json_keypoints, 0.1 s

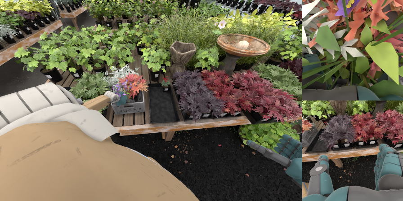R 581 -321 934, 62 61 -48, 65 -75 -11, 156, tips 0 -96 181, 43 93 184, 14 93 184, -14 93 184, -43 93 184. L 406 647 714, 54 22 -81, 38 -93 0, 120, tips 0 74 180, 43 -71 184, 14 -71 184, -14 -71 184, -43 -71 184. Camera 77 50 1483, 49 40 -77, 64 -77 0
{"right": {"points": [505.8, -394.2, 992.3, 523.1, -254.5, 943.6, 638.3, -386.7, 924.8], "thumb": [0.0, -95.8, 180.6], "index": [42.7, 92.9, 183.7], "middle": [14.2, 92.9, 183.7], "ring": [-14.2, 92.9, 183.7], "little": [-42.7, 92.9, 183.7]}, "left": {"points": [340.4, 620.6, 811.3, 432.2, 582.9, 714.2, 379.2, 712.1, 714.4], "thumb": [0.0, 74.4, 180.2], "index": [42.7, -71.0, 183.9], "middle": [14.2, -71.0, 183.9], "ring": [-14.2, -71.0, 183.9], "little": [-42.7, -71.0, 183.9]}}

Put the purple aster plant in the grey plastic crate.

{"right": {"points": [505.9, -394.4, 992.2, 523.2, -254.7, 943.6, 638.4, -386.9, 924.7]}, "left": {"points": [338.9, 621.3, 812.0, 431.3, 581.4, 714.7, 376.8, 714.8, 714.9], "thumb": [0.0, 76.3, 180.8], "index": [42.7, -72.9, 183.8], "middle": [14.2, -72.9, 183.8], "ring": [-14.2, -73.2, 184.0], "little": [-42.7, -76.0, 184.0]}}
